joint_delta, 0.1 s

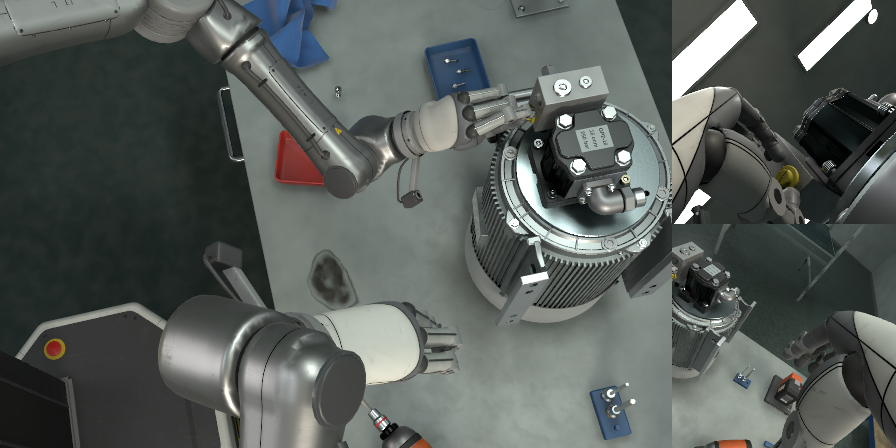R joints 87 68 -48 112 -102 95 -119, 556 -181 675, 0 0 -100, 100 0 0, 104, tips 9 -10 133, 25 112 135, 7 113 135, -11 113 131. L joints 58 33 -83 76 107 74 -61, 838 122 433, 100 -2 0, 1 25 -97, 16, tips 16 -28 123, 17 -73 124, 7 -47 80, -11 -43 71. Torso joints 883. Camera 519 -333 1492, 4 33 -94, 97 -22 -4

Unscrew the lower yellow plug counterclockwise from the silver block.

R501500500500500501500500 L553568422558497394339499t500500500i500500500m500500500r500500500
